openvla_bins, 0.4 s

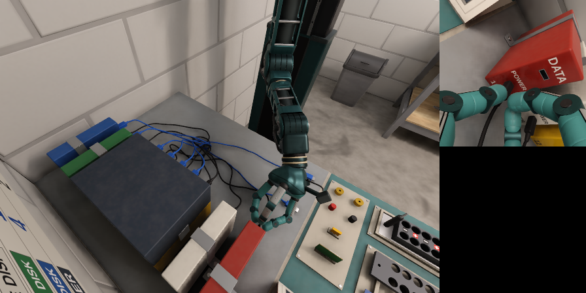R 100 178 486, -59 79 -14, -79 -61 -12, 7, tips 0 -16 151, 3 2 145, -14 8 151. Base. Camera 542, 3 -64 -77

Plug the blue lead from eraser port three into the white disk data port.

139 105 131 132 110 106 44 128 125 128 139 134 133 125 130 129 128 128 128
